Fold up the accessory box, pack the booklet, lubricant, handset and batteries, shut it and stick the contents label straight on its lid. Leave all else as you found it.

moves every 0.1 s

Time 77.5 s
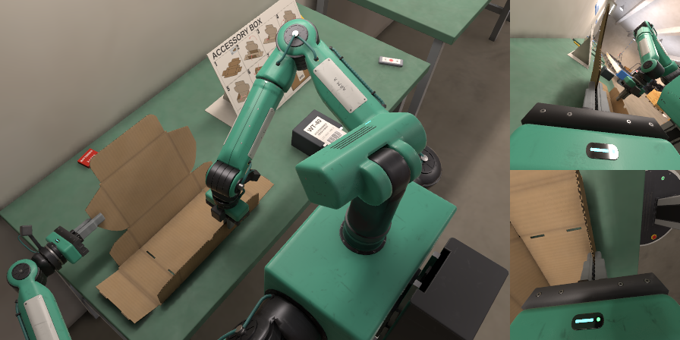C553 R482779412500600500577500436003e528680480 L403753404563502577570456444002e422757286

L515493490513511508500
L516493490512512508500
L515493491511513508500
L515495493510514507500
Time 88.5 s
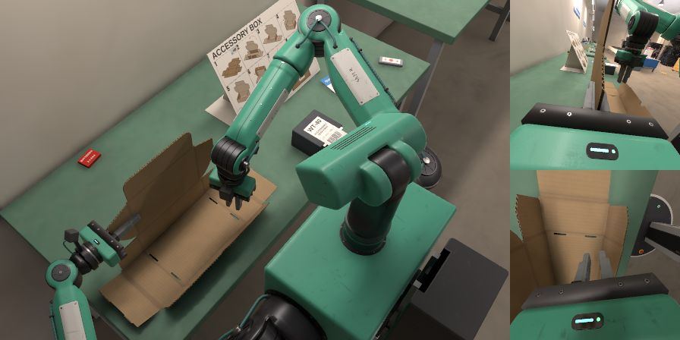C553 R486768423500600500594500466012e542675487 L427749402565500576576501435002e430764277

R504508548500457500500
R504508546500457501500
R502508541496462510500
R499508535489467519500
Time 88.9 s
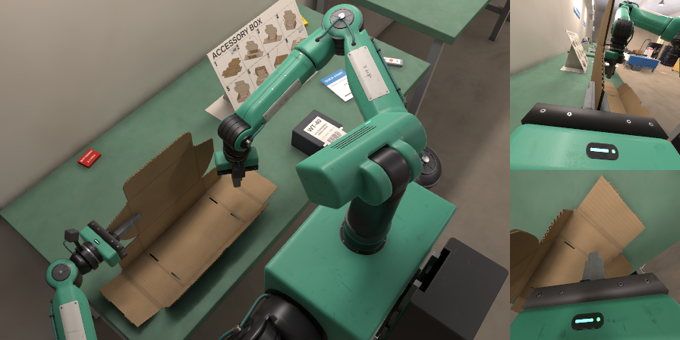C553 R487772442494600496596507526000e560681495 L427749402565500576576501435002e430764277

R499507530485471524500e570533518
R499505526484474525500e565536511
R497504523484476525500e559547506
R495504521485478524500e546555501 Le499501503
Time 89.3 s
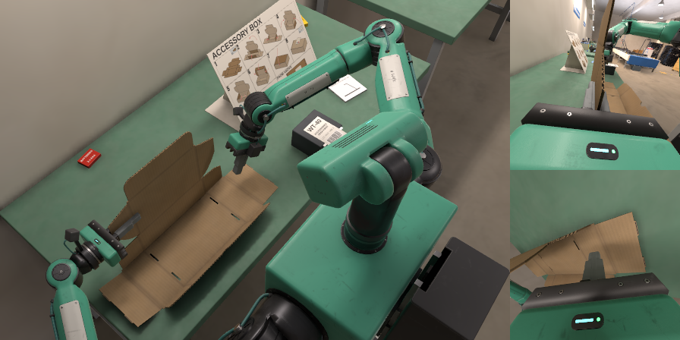C553 R486775454467588466570547554000e589698500 L427749403565500576576502435002e430764277

R490504521486482522500e527548498
R477504521488489517500
R466506517490495512500
R463508506492498508500
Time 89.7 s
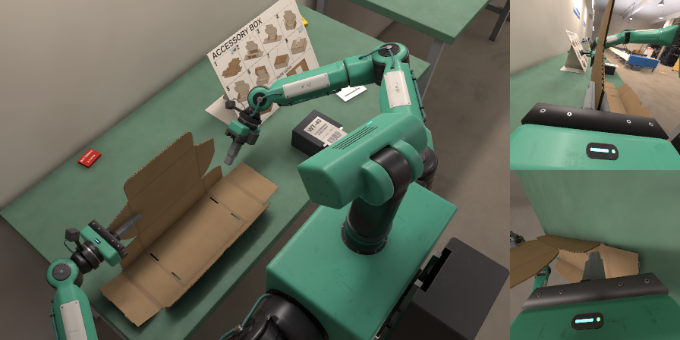C553 R477777464454569444545572553000e592715500 L427749403565500576576501435002e430764277

R469509493495500507500
R481508480499501506500
R495506475504504507500
R509503479512508511500e516488501
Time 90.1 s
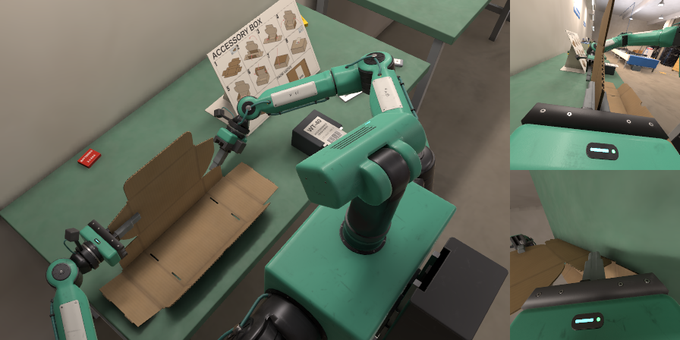C553 R468781458447563444539577550000e586720499 L427749403565500576576501435002e430764277

R517500485517510513500
R514497489515508510500
R508498492511506507500
R505499493510505505500
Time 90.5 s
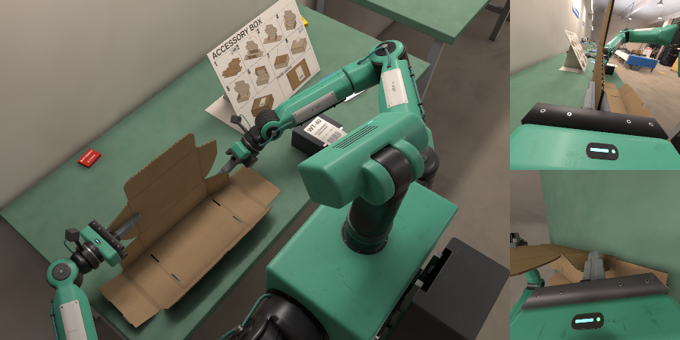C553 R473781454432564463534571561000e592711500 L427749402565500576576501435002e430764277

R505499493510505505500
R505499492513506503500
R506500489520508496500
R504499485525510490500
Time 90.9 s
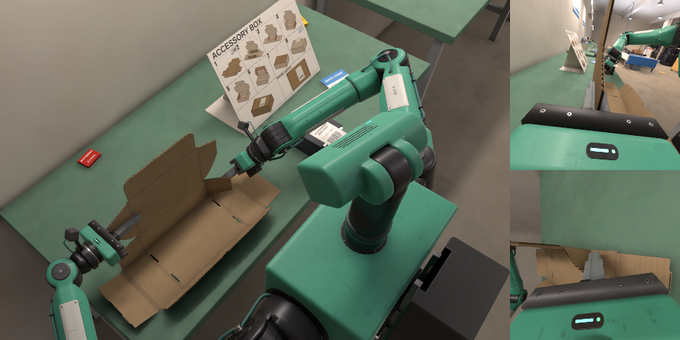C553 R475781450429568485539557572000e594718499 L427749403565501576576501435002e430764277

R501498483526511486500
R498498480524509483500
R494498476518507478500e415489492
R490498473511505478500e415481485
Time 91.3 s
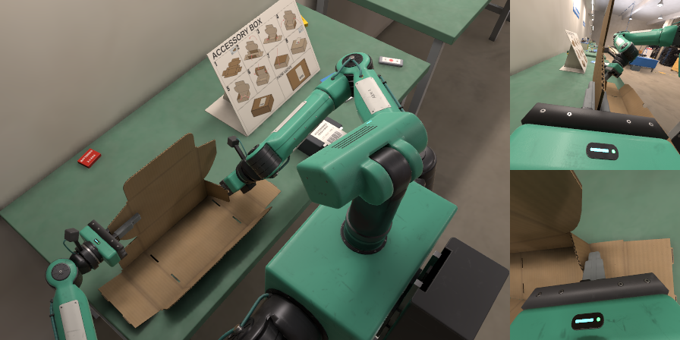C553 R475781443444582515556524579000e566719498 L427749403565500576576501435002e430764277

R483498472506503486500e432489482
R477499475503501496500
R473500482502500502500
R473501490502499504500
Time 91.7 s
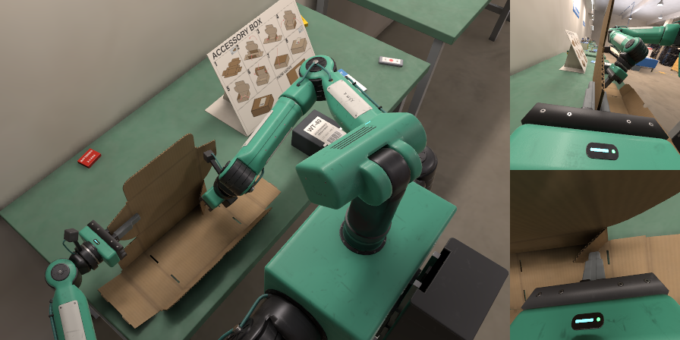C553 R465781432457587524562509578000e543717491 L427749402565501576576501435002e430764277

R475503497502499504500 L502499501
R483497500501500501500 L502499501501500500500
R500477496497500495500
R517460492494500490500
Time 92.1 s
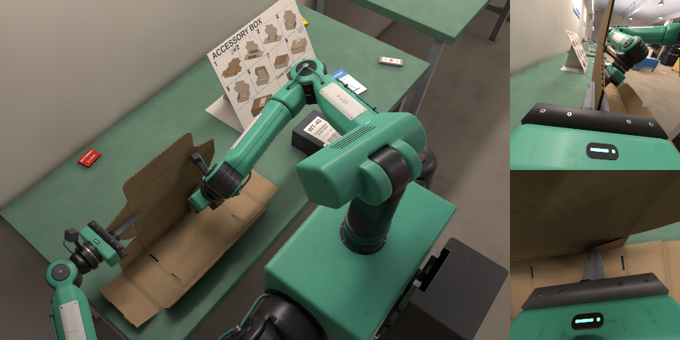C553 R457780431456586525562508578000e538716488 L427749403565500576576502435002e430764277

R532460490492500488500
R543470489492500487500
R556483489493499486500
R565493489493499486500
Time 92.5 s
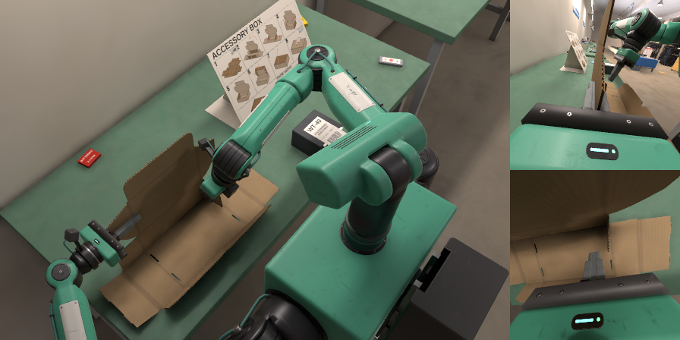C553 R475765425474596514563506577000e544708492 L427749402565500576576502435002e430764277

R570496489493500486500
R570497489493501486500
R568497489493500486500
R559497490494500488500e526499508
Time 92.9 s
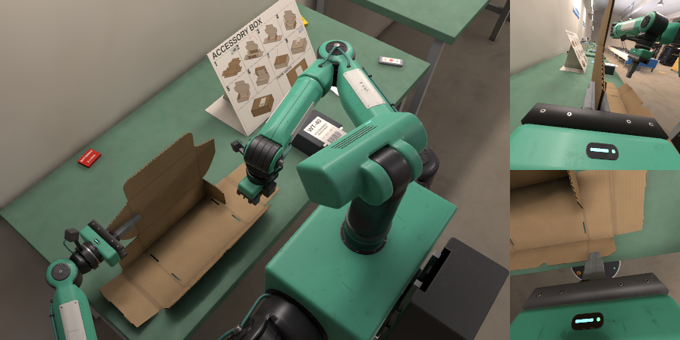C553 R503763421493600504564502577000e556708496 L427749403565500576576501435002e430764277

R536498494496500493500e517497505
R515499497498500496500e507500502
Re501502500
hold
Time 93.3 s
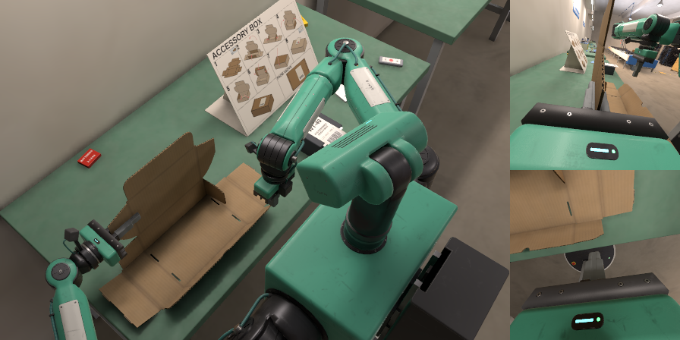C553 R512763419500600500564500577000e560707498 L427749403565500576576501435002e430763277

R502501499500500500500
hold
hold
R505520497500501500500
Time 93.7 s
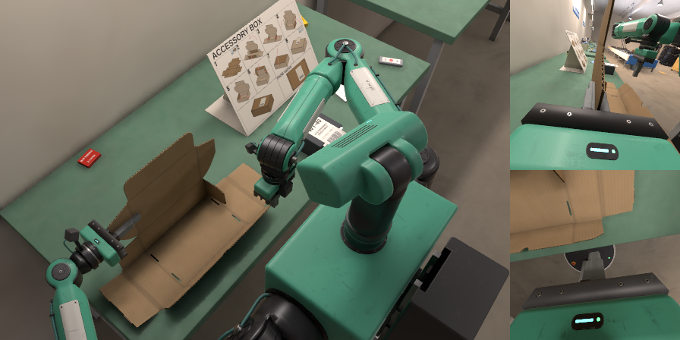C553 R512763419500600500564500577000e560708498 L427749403565500576576501435002e430764277

R509539494
R507541496500501500500
R501533501
R491519509
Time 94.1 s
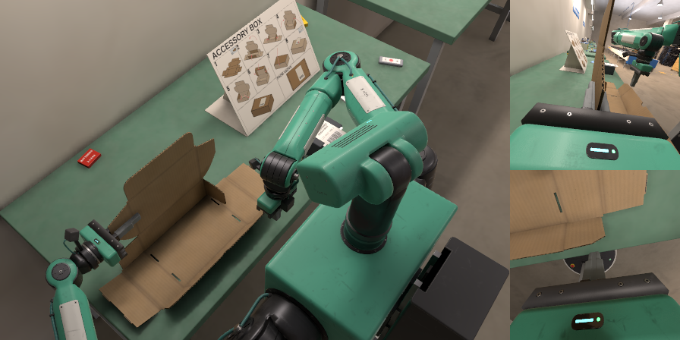C553 R514779418500600500565500576000e561718497 L427749403565500576576501435002e430764277

R483506516e505498502
R480499519e503492502
R479497517e501492502
R477492513
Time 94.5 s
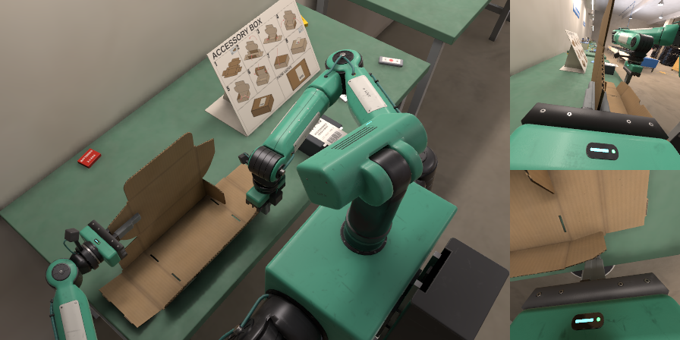C553 R507780424500600500565500576000e563716497 L427749403565500576576501435002e430764277

R476489507
R474488499
R474490493
R476495487
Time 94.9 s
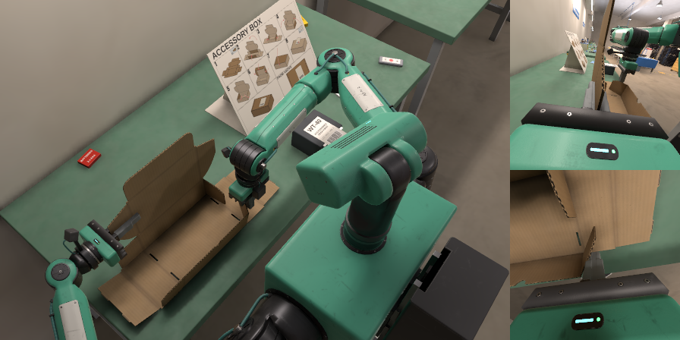C553 R495776426501600500565500576000e555714496 L427749403565500576576502435002e430764277

R479500482
R483504479
R487507477
R493511476
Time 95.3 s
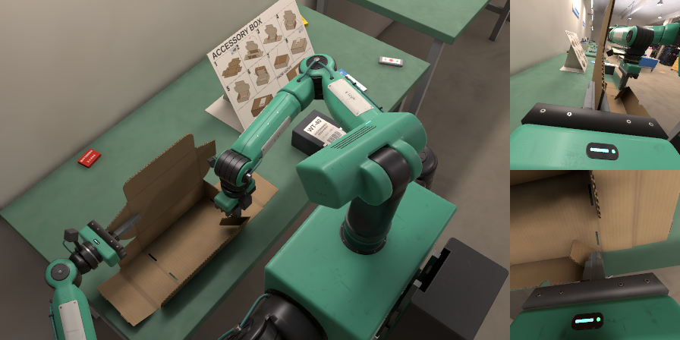C553 R487778417501600500565499576000e543716491 L427749402565500576576502435002e430764277

R499513476
R504514478
R506510482
R503487492
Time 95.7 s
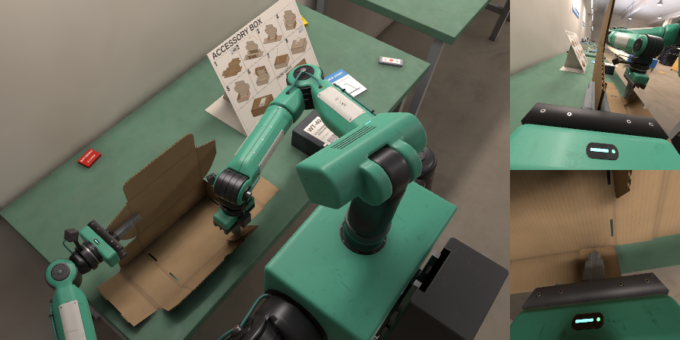C553 R487783409501600500565499576000e536721486 L427749402565500576576502435002e430764277

R500461501
R501449506
R505452505
R505469504
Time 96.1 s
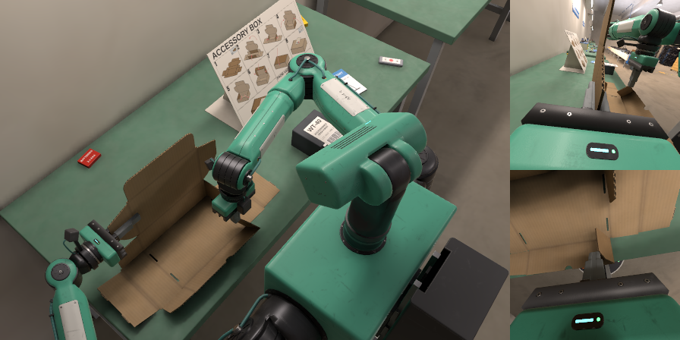C553 R487765409500600500565500576000e536711488 L427749402565500576576501435002e430764277

R503487502
hold
hold
hold
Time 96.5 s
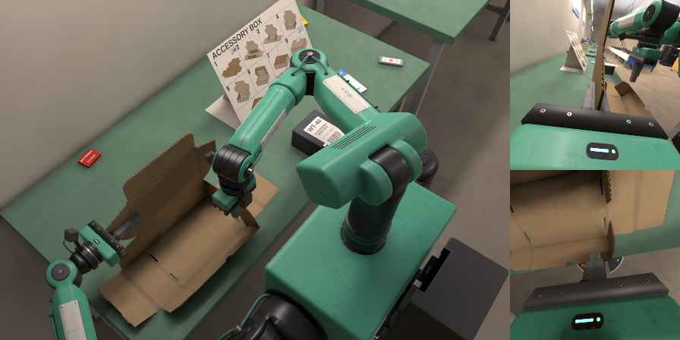C553 R488762410500600500565500576000e536709488 L427749402565500576576501435002e430764277

hold
hold
R503499503500518501521e504497502
R505499507500536502540
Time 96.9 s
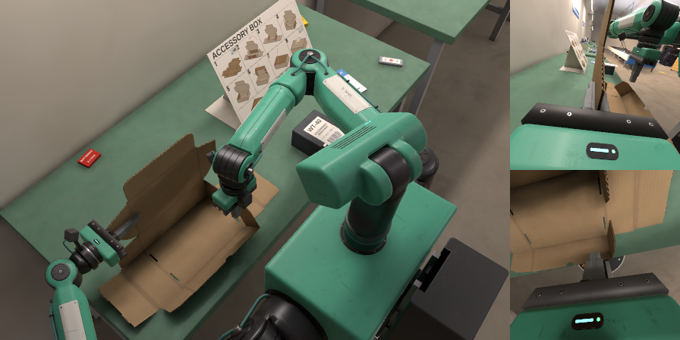C553 R488762410500600500573500569000e537708489 L427749402565500576576501435002e430764277

R506498508500541502540
R506498508500541501540
R505499508500542501523
R505499508499542502523
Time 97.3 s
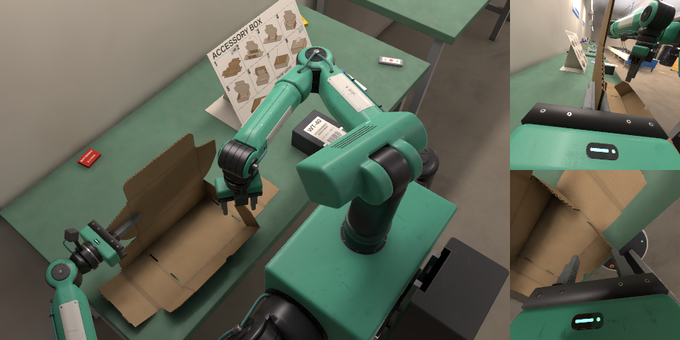C553 R490761413499600501598501521063e541709491 L427749402565500576576501435002e430764277

R506499508499542502500
R506499508500542502522
R506500508500542502500e509499504
R505502507500539502500
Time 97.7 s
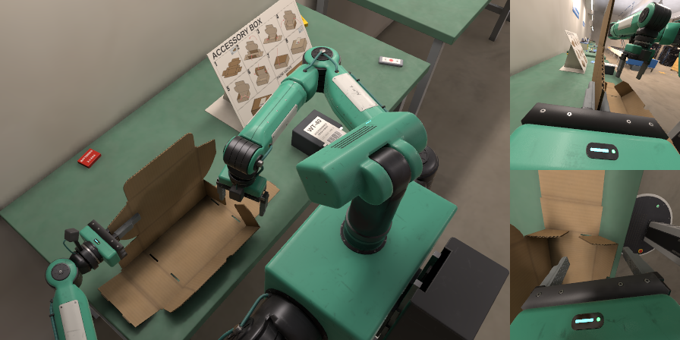C553 R492761417497600502591504459105e545710493 L427749402565500576576501435002e430764277

R504512504501525502500
R501521503502509502500
R495518506501501501500
R489509510
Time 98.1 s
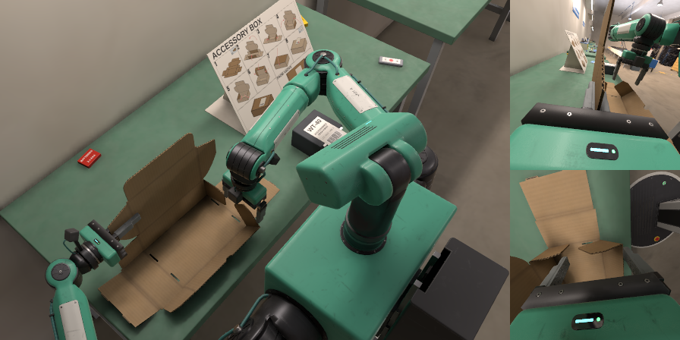C553 R491768420495600504575507434105e547713493 L427749403565500576576501435002e430764277

R487503513
R487501513499500499500
R487500512
R488501511
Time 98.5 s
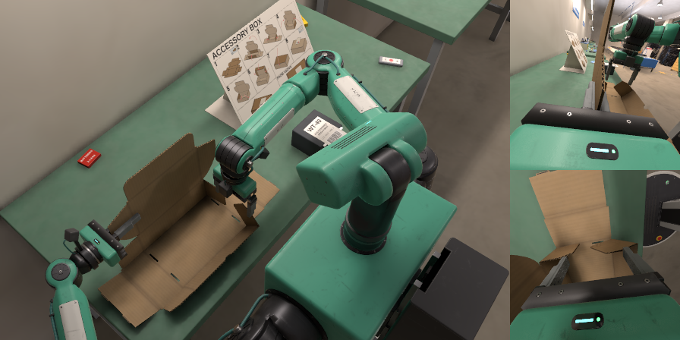C553 R485769425497600503575505434105e548714493 L427749402565500576576501435002e430764277

R488502511499500500500
R489503511499500499490
R492506508499500499500
R495508505499500499481
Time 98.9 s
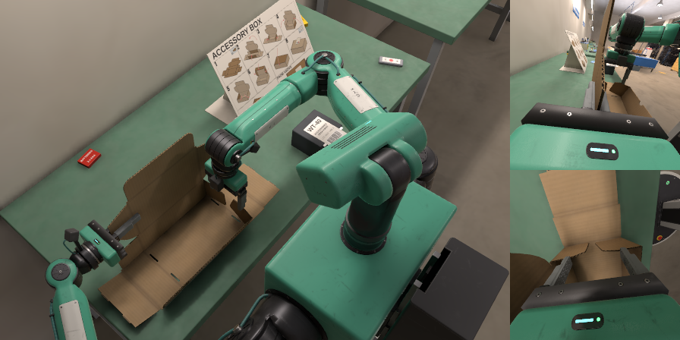C553 R481770429499600502575502434095e548714493 L427749403565500576576501435002e430764277

R498510502499500499500
R500510501499500500489 L501498500501500500510
R501509499500500500500
R502507499500500500497 L501498500501500500507
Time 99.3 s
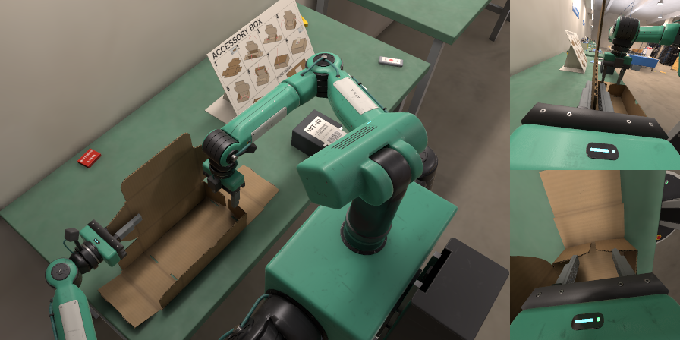C553 R479773430500600500575500434064e547716493 L427749402565500576576502435012e430764277

R502507500500500500500
R502506500500500500496 L501499500500500500506
hold
hold
hold
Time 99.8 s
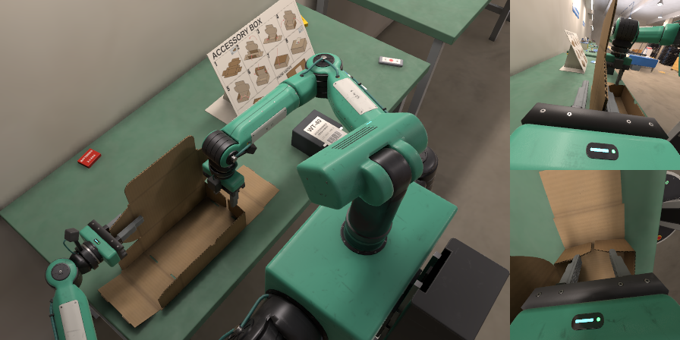C553 R479773430500600500575500434055e548716493 L427749402565500576576502435025e430764277

L487500484
L472500467e500491481
R502505499 L466499459e499487478
L468499462499499499497e499487481
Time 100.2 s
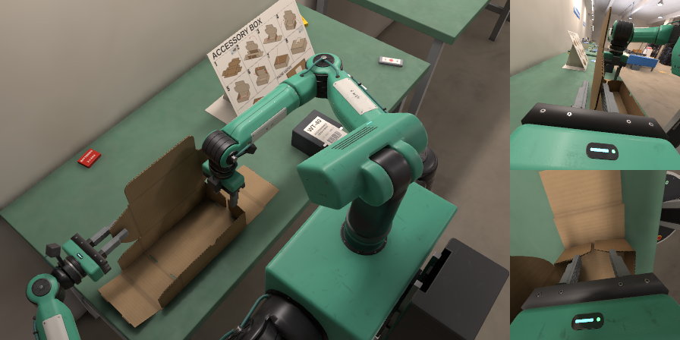C553 R479773430500600500575500434055e548716493 L419749393565500576576502435025e430760271

L473504471492497495500e498485481
L479509480484494491496
L486514489475491486500
L491517496469488482495
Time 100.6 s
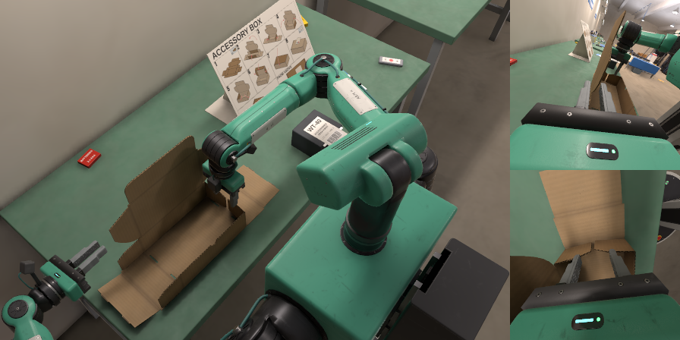C553 R479773430500600500575500434055e548716493 L407753382559510580580477444018e428752262

L493519498467487481500
L493520498466487481496e489471492
L494521499466487481500e487474500
L495522501466487481500e487481507
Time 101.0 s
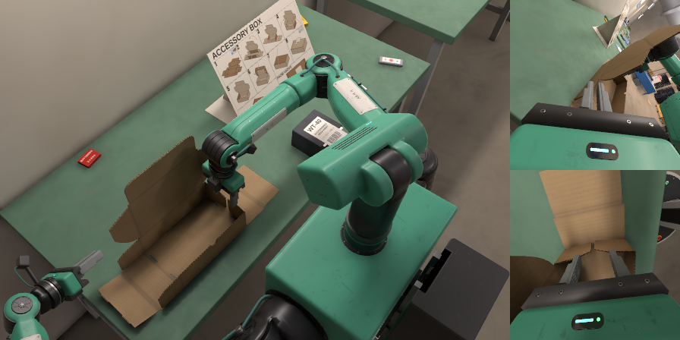C553 R479773430500600500575500434055e548716493 L404762381549536579575436483008e424741257

L496525503467488481500e487488514
L497526506468488482492
L500526508469488483500
L503525509471489483500
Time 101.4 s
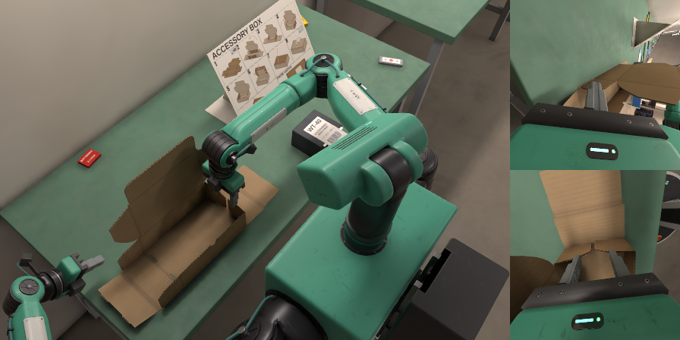C553 R479773430500600500575500434055e547716493 L402774383549558565553421531000e419737265

L512520512481493488500
L521514515493496495500
L525508508502496503500
L524505497507495509500
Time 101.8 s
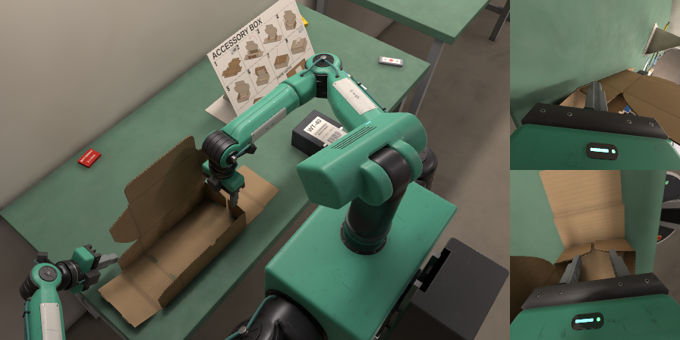C553 R479773430500600500575500434055e547716493 L409781387549563560543423547000e418739269

L519502490509492516500
L516501489509489521500
L514500491507489523500
L513500493503490522500e506480478
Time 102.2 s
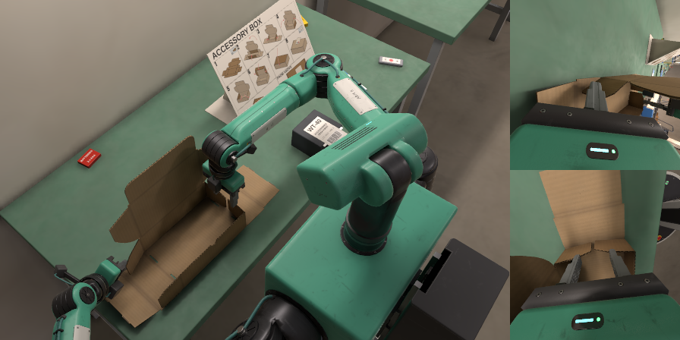C553 R479773430500600500575500434055e548716493 L416782383521565573557431545000e424733253

L513499495499491520500e501484491
L514499498493493519500e498497501
L514499499489493518500
L515499502485492517500
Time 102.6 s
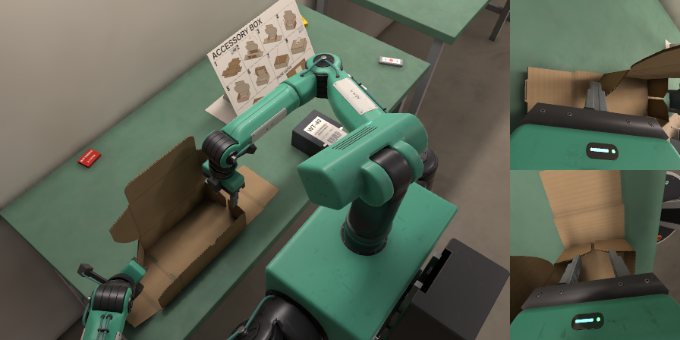C553 R479773430500600500575500434055e547716493 L422782382493572569569454556000e424731252

L517500505480491517500
L520500510477493513500
L523500515477495507500
L523500522484497503500
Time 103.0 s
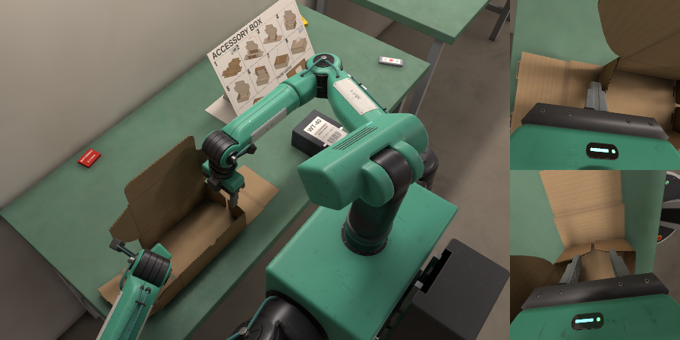C553 R479773430500600500575500434055e547716493 L430782385473586543568486572000e417741274

L522500528493498502500
L516500530500499502500
L508501530503500503500
L500501526503500503500
